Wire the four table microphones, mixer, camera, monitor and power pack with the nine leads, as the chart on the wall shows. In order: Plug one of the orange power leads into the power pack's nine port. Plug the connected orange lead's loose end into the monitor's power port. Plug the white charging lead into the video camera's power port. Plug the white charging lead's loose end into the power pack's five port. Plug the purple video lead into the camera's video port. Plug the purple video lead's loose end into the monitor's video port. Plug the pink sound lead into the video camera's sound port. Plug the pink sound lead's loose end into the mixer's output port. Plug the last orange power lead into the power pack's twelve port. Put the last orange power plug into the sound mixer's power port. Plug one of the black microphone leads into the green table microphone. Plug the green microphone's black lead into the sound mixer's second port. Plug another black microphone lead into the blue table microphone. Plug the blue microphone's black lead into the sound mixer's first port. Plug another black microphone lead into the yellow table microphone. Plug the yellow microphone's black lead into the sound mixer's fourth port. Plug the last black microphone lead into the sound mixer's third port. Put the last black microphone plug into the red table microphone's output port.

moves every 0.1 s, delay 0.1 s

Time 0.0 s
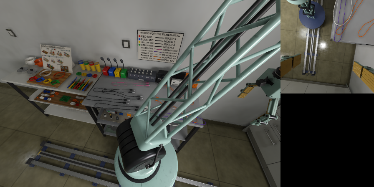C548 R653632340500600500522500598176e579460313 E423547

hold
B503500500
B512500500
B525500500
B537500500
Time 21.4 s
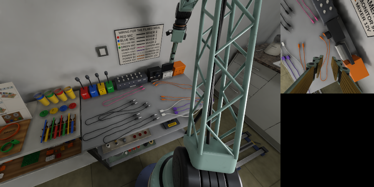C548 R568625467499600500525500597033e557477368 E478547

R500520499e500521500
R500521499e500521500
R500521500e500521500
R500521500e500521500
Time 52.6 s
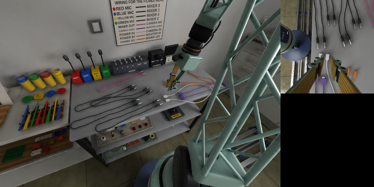C548 R548624379477597496478499597024e555446315 E478547

hold
R501507502499499500500
R502515502
R502523504500498500500
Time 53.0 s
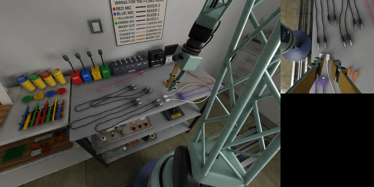C548 R549625380477597495477500597024e555446317 E478547

R503525503500497500500
R503525503500498500500
R502523502501498500500
R501519501
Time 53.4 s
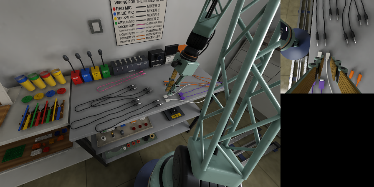C548 R550635381477597493473501596024e558452328 E478547

R501516501
R501511501
R500508501
hold
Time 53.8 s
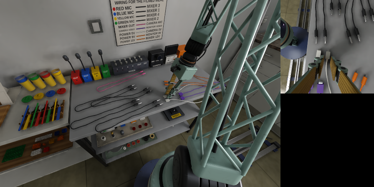C548 R550643381476597493472500596024e560455335 E478547

hold
R500502499500500500476
hold
hold
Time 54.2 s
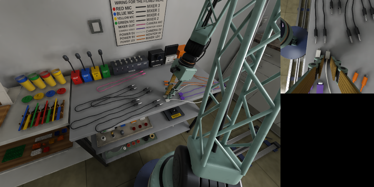C548 R550643381477597493472500596024e560455336 E478547

hold
R500501500
hold
hold
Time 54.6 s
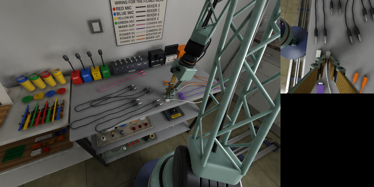C548 R550644381477597493472500596015e560456336 E478547

hold
R500492500
R500482501500501500500
R500472503500506500500
R501468509500512500500
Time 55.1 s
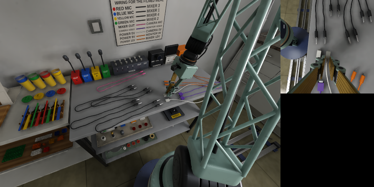C548 R550638381477597494474500597015e559454332 E478547

R502470517499516500500
R502476526499518501500
R502483533500518501500
R503489535501518501500
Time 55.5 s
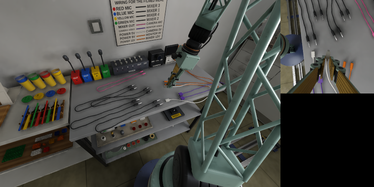C548 R551626390476597499499501600015e557449322 E478547

R504495537501518500500
R504497538501518500500
R503499538502519500500
R503500538502519500500
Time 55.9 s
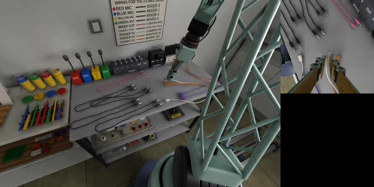C548 R553623406477597505526502597015e557451327 E478547

R503500538502519500500
R503499538502519500500
R503500538502518500500
R503500538502518500500
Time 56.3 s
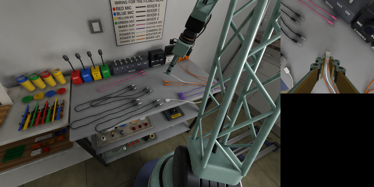C548 R554623423479597511552501585015e558454334 E478547

R503500538502519500500
R503500537502519499500
R503501537502518499500
R502503538502518500500
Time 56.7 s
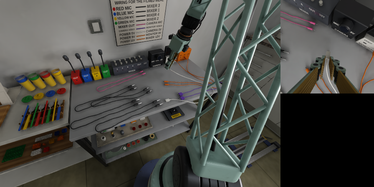C548 R556623439483597516574501567015e557458341 E478547

R501506538502519500500
R500509536502518499500
R499512533502517499500
R497514528502514499500
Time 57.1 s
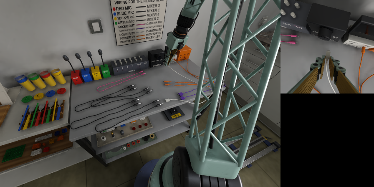C548 R556626455489597520589501545015e556464350 E478547

R496515522502508500500
R496515516
R497512510502500500500
R497509506
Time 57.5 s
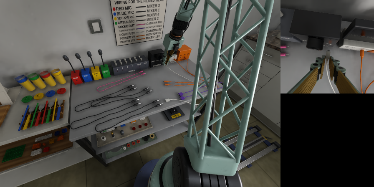C548 R555633464491597522593501535015e554470359 E478547

R498504503
hold
hold
R499500503
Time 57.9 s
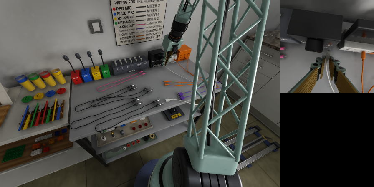C548 R554634465491597523593500536015e554471361 E478547

R497501506
R497501507
R497500507
R497500507
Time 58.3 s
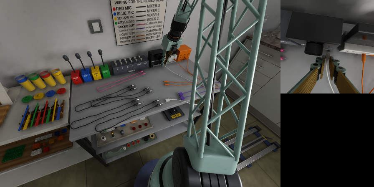C548 R553634468491597523593500536015e553472362 E478547

R497500507
R497500508
R497500509
hold
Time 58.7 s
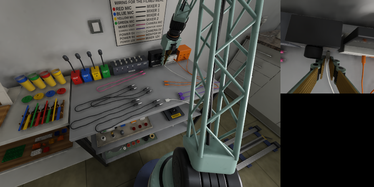C548 R552634470491597522593500536015e552473364 E478547

hold
R499500504
R500500502
R500500501
R500500500
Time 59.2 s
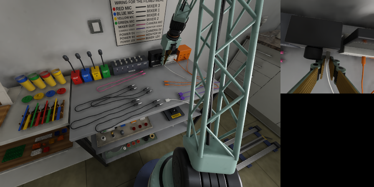C548 R552634470491597522593500536015e552473364 E478547

R500500500
R500500499
hold
hold
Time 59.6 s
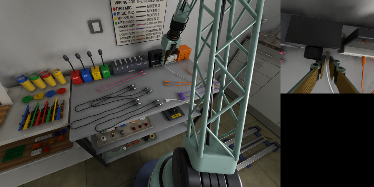C548 R552634470491597523593500536015e553473363 E478547

R499500502
R499500503500500500512
R499500504
hold
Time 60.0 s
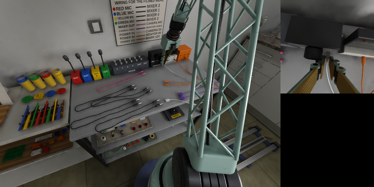C548 R552634470492597523593500536018e552473364 E478547

hold
hold
hold
R499492498
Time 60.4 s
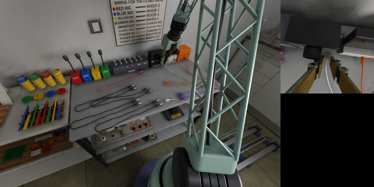C548 R553634470490597523593501536026e553473363 E478547

R500484493
R504476483
R508476473499499499500
R507484465498492499500
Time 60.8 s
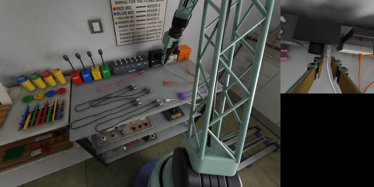C548 R554627465491597524593500536027e553469358 E478547

R502493462497485499500
R499499461497482499500
R498500460497482499500
R497500461496482499500
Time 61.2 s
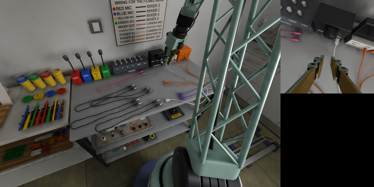C548 R555624448488597520583499555027e554461347 E478547

R495501460496481498500
R494500460496481498500
R494500460496482499500
R495501461496482499500
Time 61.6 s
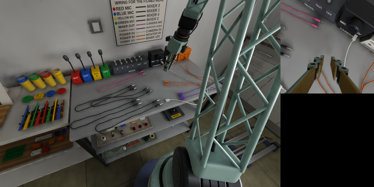C548 R553624431487598514565498576027e554456339 E478547

R495501460497481498500
R494501460497481498500
R494500460497482498500
R495500461497482498500
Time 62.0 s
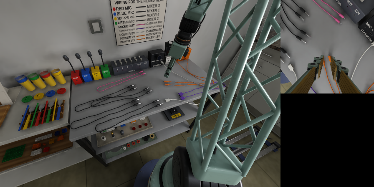C548 R550624413486599508541498591027e553452331 E478547

R495500461497481498500
R495501460497481497500
R495501460497482497500
R495500460498482498500
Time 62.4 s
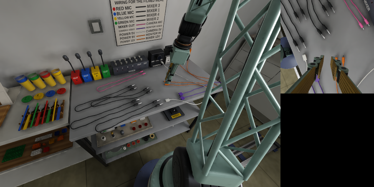C548 R548624396489599503514498599027e551448322 E478547

R495500461498482498500
R494500461498482498500
R495500462498482498500
R497500468498485498500
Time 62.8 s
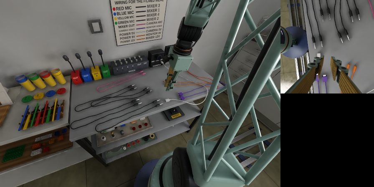C548 R546624378492600500486498599027e548444311 E478547

R497500476499489498500
R498501488499494499500
hold
hold
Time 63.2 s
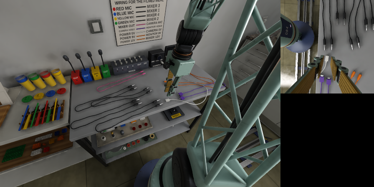C548 R545624370495600500473498596027e546442304 E478547

hold
R502507501
R504515502
R506522502
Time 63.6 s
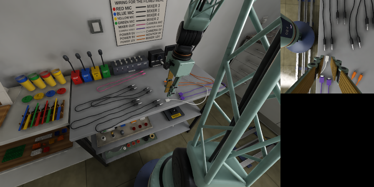C548 R545627370494600499473500596027e547443306 E478547

R506524502500501500500
R506525502
R505523501
R503519500
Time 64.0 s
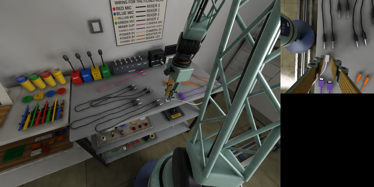C548 R548637371494600498474500596027e549447319 E478547

R501515500
R500511500
R500508500
hold
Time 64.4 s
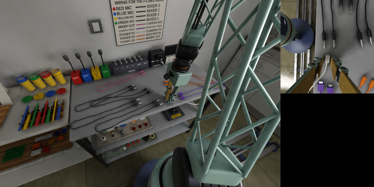C548 R548644371494600498474500596027e550450327 E478547

R500501500
R500502500500500500473
hold
hold
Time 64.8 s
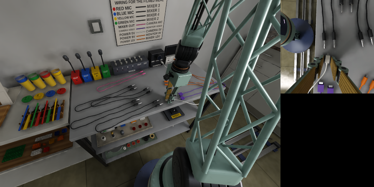C548 R548644371494600499474500596027e550450328 E478547

hold
hold
hold
hold
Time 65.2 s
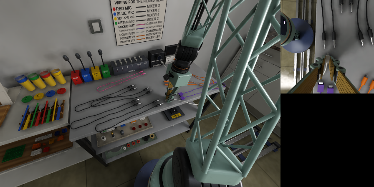C548 R548644371494600499474500596015e550451328 E478547

hold
R500491500
R500481501500501500500
R500470503500504500500
R499465510500508500500
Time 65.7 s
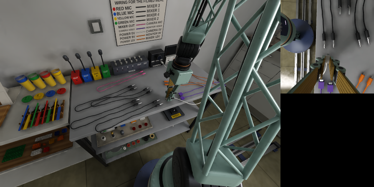C548 R548639371494600499475499597015e549449323 E478547

R499463522499512500500
R498466535499514500500
R497474544499514501500
R497481549500514501500
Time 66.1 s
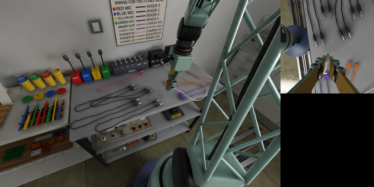C548 R548623382495600499493500600015e548444312 E478547

R497488552501515500500
R496490553501515500500
R496491553502515500500
R497491553502515500500
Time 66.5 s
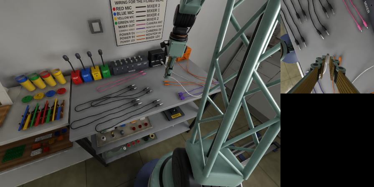C548 R546617405494600499516502599015e547448321 E478547

R501492552502515500500
R507494552502515500500
R515497551502515500500
R522499548502515500500
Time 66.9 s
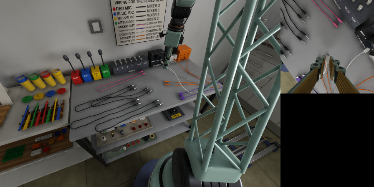C548 R548614427495600500538502593015e548454334 E478547

R529503543503515500500
R535505538503515500500
R541507534503515499500
R543509531502515499500
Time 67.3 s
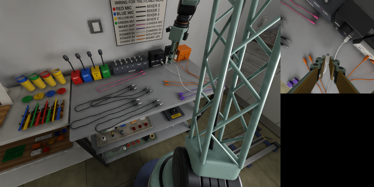C548 R562615445494600502558502581015e554461347 E478547

R544510529502515499500
R544510529502515498500
R544509529501515498500
R544510529501514498500
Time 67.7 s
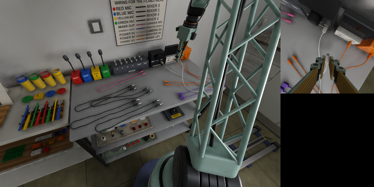C548 R580618458495600503575502566015e563469357 E478547

R543512530502514498500
R539513531502515498500
R531515532502514498500
R523518531501512499500
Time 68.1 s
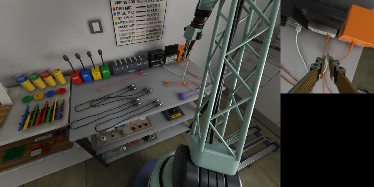C548 R598623471496600504588502548015e573480367 E478547

R514519529502510498500
R506519526502508498500
R499516521
R496514517502501499500
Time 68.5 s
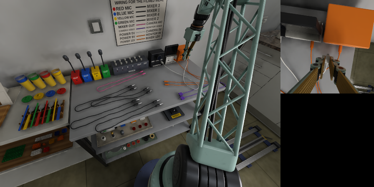C548 R603631483497600504593501536015e577491378 E478547

R496510511
R497507508
R498504504
hold
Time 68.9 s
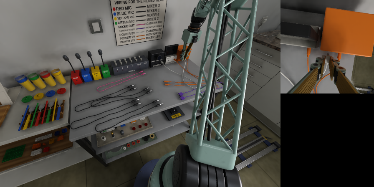C548 R602635488498600505593500536015e576496382 E478547

hold
hold
R499500503
R497500507
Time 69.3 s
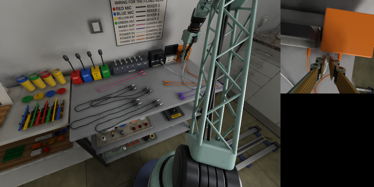C548 R602635488498600506593500536015e576496382 E478547

R497500508
R497500507
R497500507
R497500507
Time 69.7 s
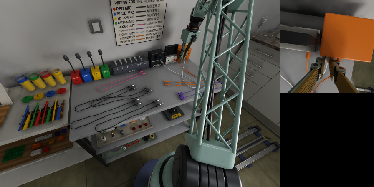C548 R600635491498600505593500536015e576498384 E478547

R497500508
R496500510
hold
hold
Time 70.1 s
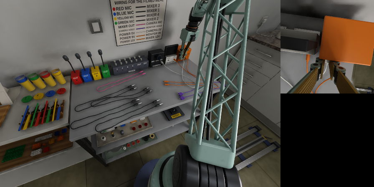C548 R600635493498600503593500536015e575500386 E478547

R499500504
R499500502
R500500501
R500500500
